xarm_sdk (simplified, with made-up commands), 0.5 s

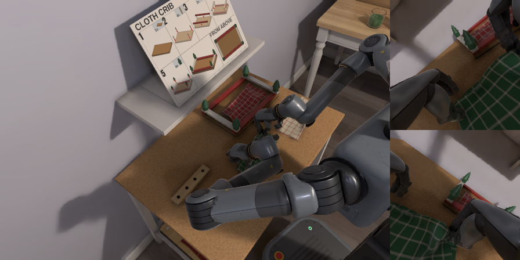R 487 -19 48, -4 7 -100, 98 21 -3, 0, tips 17 32 124, 24 48 124, 6 48 125, -14 43 56. L 432 148 31, -3 1 -100, -96 -28 3, 41, tips 17 -18 124, 26 -75 125, 6 -76 124, -13 -41 67. Base. Camera -42 614 1058, 55 -32 -77, -59 -80 -9
right.set_servo_cartesian([487.2, -19.3, 48.3, -178.4, -4.3, 102.1])
right.set_gripper_position(0)
right.move_thumb(16.6, 32.1, 123.6)
right.move_index(23.5, 47.7, 123.7)
right.move_middle(5.6, 48.2, 124.9)
right.move_ring(-13.5, 42.5, 56.4)
left.set_servo_cartesian([431.9, 147.6, 31.4, 178.5, 1.3, -73.7])
left.set_gripper_position(361)
left.move_thumb(17.0, -18.3, 124.0)
left.move_index(26.1, -75.4, 124.9)
left.move_middle(5.6, -75.7, 124.4)
left.move_ring(-13.1, -40.7, 66.8)
base.move(0.0, 0.0, 0.0)

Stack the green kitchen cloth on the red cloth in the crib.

right.set_servo_cartesian([487.0, -19.2, 48.2, -178.4, -4.4, 102.1])
right.move_thumb(17.9, 45.5, 118.9)
right.move_index(22.5, 41.2, 120.8)
right.move_middle(5.6, 41.0, 121.0)
right.move_ring(-13.4, 42.6, 56.3)
left.set_servo_cartesian([433.6, 147.1, 23.5, 178.5, 1.2, -73.7])
left.set_gripper_position(364)
left.move_thumb(17.1, -18.1, 124.0)
left.move_index(26.3, -75.9, 124.6)
left.move_middle(5.6, -75.8, 124.4)
left.move_ring(-13.2, -40.7, 66.3)
